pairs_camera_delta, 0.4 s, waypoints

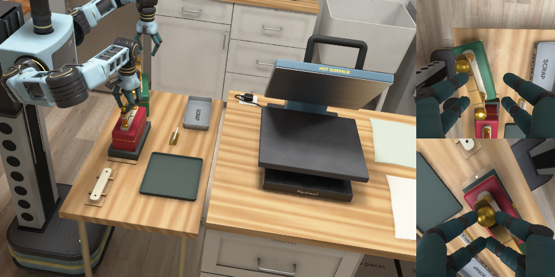R -285 -120 1544, -8 79 61, -77 -44 46, 18, tips 19 -16 131, 19 18 131, -19 6 127, -19 -6 127. L -253 -367 1793, -9 79 61, 99 15 -5, 44, tips 19 30 131, 19 -30 131, -19 -30 131, -19 30 131. Base. Camera 1090, 9 -78 -61

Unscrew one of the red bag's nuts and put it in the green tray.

R: position x=-16 y=-5 z=+1 rotation rx=+4.2 ry=-38.6 rz=-30.1 grip=-15 thumb thumb_x=+0 thumb_y=+17 thumb_z=-7 index index_x=+0 index_y=-23 index_z=-10 middle middle_x=+0 middle_y=-11 middle_z=-5 ring ring_x=+0 ring_y=+11 ring_z=-5 | L: position x=+0 y=+0 z=+0 grip=+1 thumb thumb_x=+0 thumb_y=+0 thumb_z=+0 index index_x=+0 index_y=+0 index_z=+0 middle middle_x=+0 middle_y=+0 middle_z=+0 ring ring_x=+0 ring_y=+1 ring_z=+0 | base forward=+0 left=+0 turn_left=+0.0
